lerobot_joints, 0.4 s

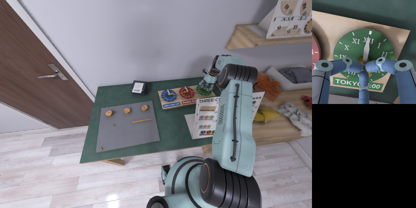R joints 26 63 50 3 62 78, 603 -299 67, 0 0 -100, -26 -97 0, 8, tips 0 -12 132, 11 6 132, -11 6 132. Torso joints 313. Base. Head -7 56. Camera 40 201 733, 56 -7 -83, -13 -99 0
{"j1.pos": 26.1, "j2.pos": 63.3, "j3.pos": 50.4, "j4.pos": 2.6, "j5.pos": 62.1, "j6.pos": 78.0, "grip.pos": 6, "thumb_x.pos": 0.0, "thumb_y.pos": -12.0, "thumb_z.pos": 131.8, "index_x.pos": 10.8, "index_y.pos": 6.1, "index_z.pos": 132.3, "middle_x.pos": -10.5, "middle_y.pos": 5.9, "middle_z.pos": 131.8, "t1.pos": 312.7, "forward.pos": 0.0, "left.pos": 0.0, "turn_left.pos": 0.0, "pan.pos": -7.3, "tilt.pos": 55.7}

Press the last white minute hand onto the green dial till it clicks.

{"j1.pos": 25.9, "j2.pos": 61.8, "j3.pos": 51.4, "j4.pos": 2.5, "j5.pos": 62.5, "j6.pos": 78.1, "grip.pos": 12, "thumb_x.pos": 0.0, "thumb_y.pos": -16.0, "thumb_z.pos": 131.8, "index_x.pos": 14.8, "index_y.pos": 8.2, "index_z.pos": 132.4, "middle_x.pos": -14.5, "middle_y.pos": 8.2, "middle_z.pos": 131.8, "t1.pos": 312.8, "forward.pos": 0.1, "left.pos": 0.0, "turn_left.pos": 0.0, "pan.pos": -7.4, "tilt.pos": 55.7}
